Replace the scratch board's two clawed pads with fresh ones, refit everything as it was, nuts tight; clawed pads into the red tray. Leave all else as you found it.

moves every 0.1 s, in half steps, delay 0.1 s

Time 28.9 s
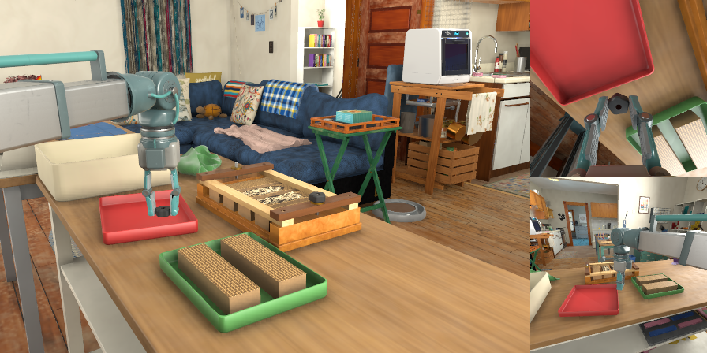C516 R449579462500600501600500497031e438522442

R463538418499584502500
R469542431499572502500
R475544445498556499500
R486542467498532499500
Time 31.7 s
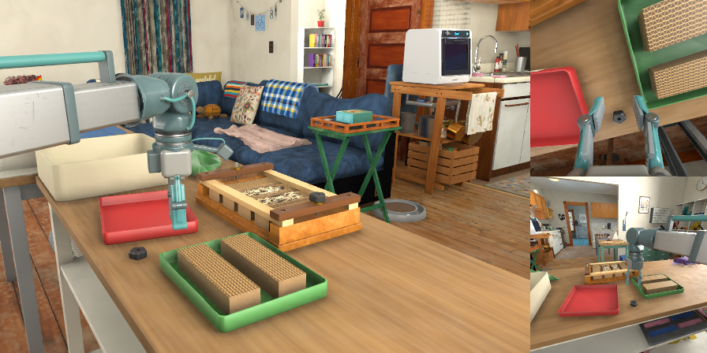C516 R461578451500600500523500403044e447522429

R583476523498586499500
R583476523500588500500
R583476523500588500500
R584478521500588500500
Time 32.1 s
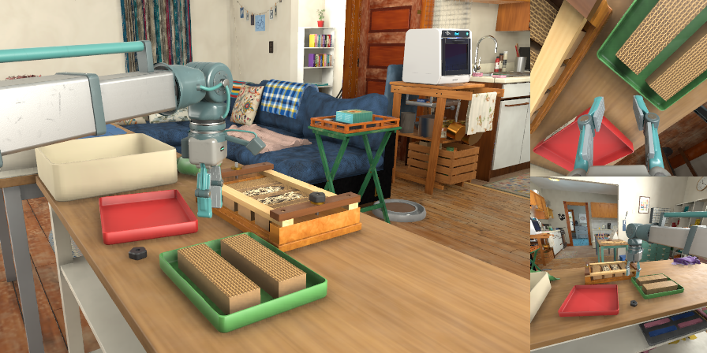C516 R476573455500600500470500404044e460518434

R584478521500586500500
R583480523501586498500
R583480523501586498500
R583480523498586499500
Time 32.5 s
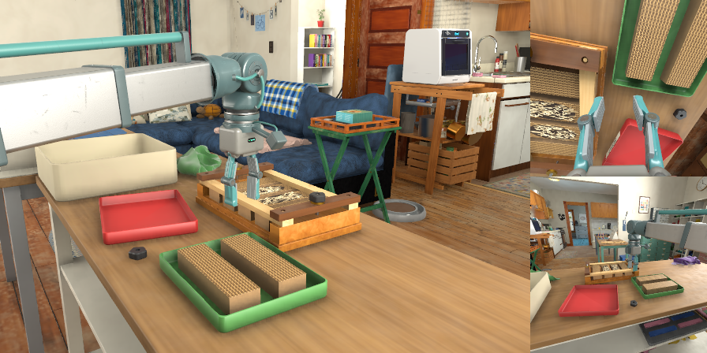C516 R493569460500600500422500438044e477514440

R583480523500588500500
R583480523500588500500
R583480523500588500500
R584480521500586500500
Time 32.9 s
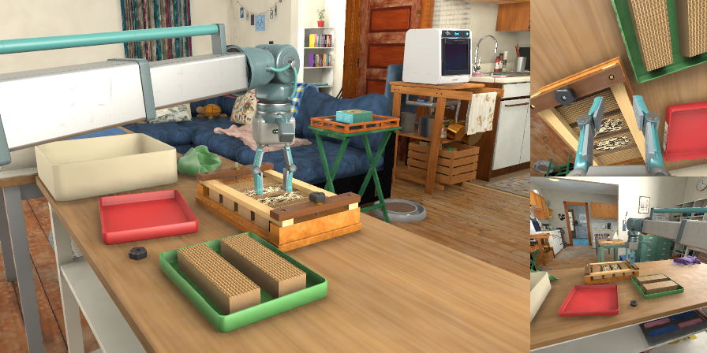C516 R506566463500600500402500480044e488512444

R583482523500586500500
R577482522499582497500
R572484519498574499500
R556488515500558500500
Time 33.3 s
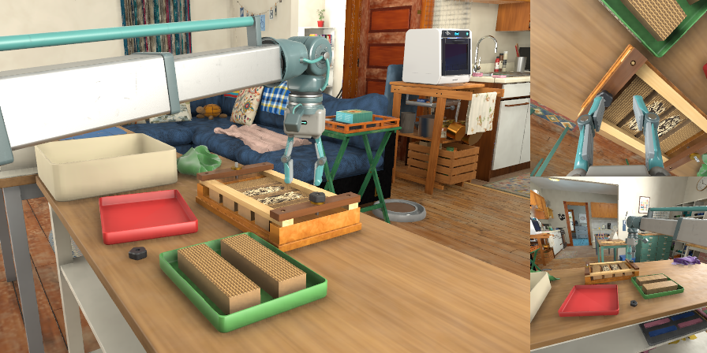C516 R520563467500600500405500531044e502509448

R540492510500542500500
R522496505
R508498502501510498500
hold
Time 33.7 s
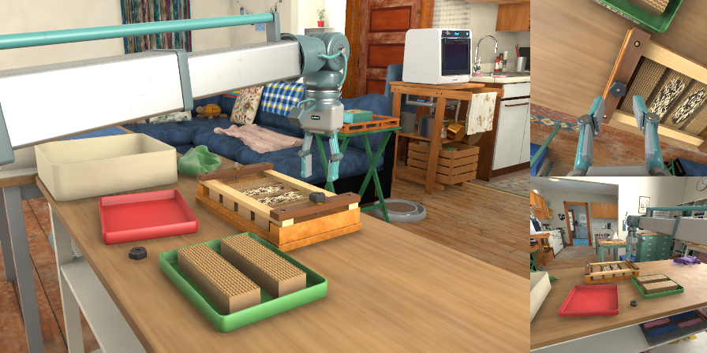C516 R527561469500600500415500552044e510507451

hold
hold
R497524496
R495546493
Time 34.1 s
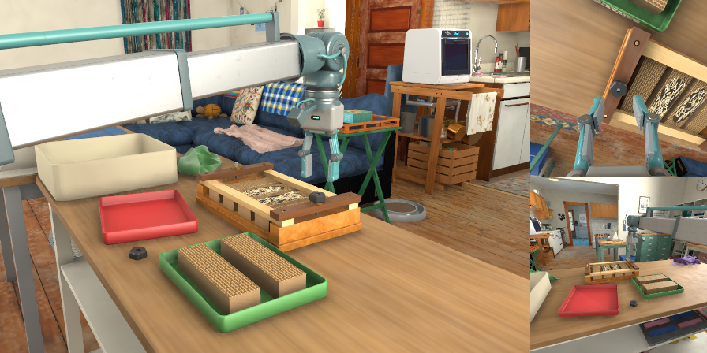C516 R527562469500600500415500553044e509508450

R495560493
R497554494
R499534497
hold
